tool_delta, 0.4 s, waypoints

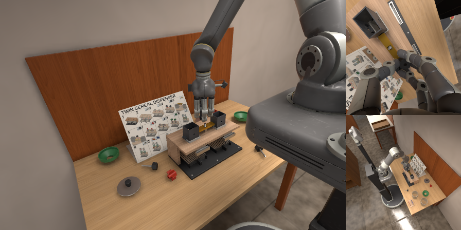R 107 403 720, 0 100 0, -3 0 -100, 25, tips 0 -21 175, 30 -7 174, 0 27 179, -30 -3 174. Base. Camera 678, -4 48 88, 100 8 0

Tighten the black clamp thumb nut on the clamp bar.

R515454496500500440485t500512495i500500500m500479493r500499500 B500500500
